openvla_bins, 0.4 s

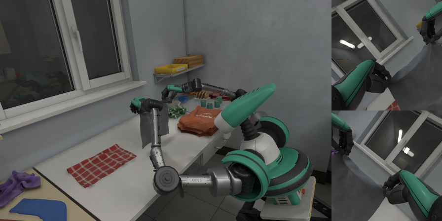R -5 -65 1263, -51 72 47, -80 -60 4, 0, tips 17 47 121, 22 56 125, 5 55 125, -12 50 122, -28 53 109. L -140 4 1108, -26 58 77, 47 78 -43, 0, tips 17 -46 122, 23 -58 126, 4 -51 124, -13 -50 121, -28 -52 109. Base. Camera 1442, -9 -93 -35

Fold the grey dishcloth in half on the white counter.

147 139 156 125 131 122 0 128 128 128 128 128 128 128 128 128 128 128 128 128 128 128 147 140 156 122 130 124 0 128 128 128 128 128 128 128 128 128 128 128 128 128 128 128 128 128 128
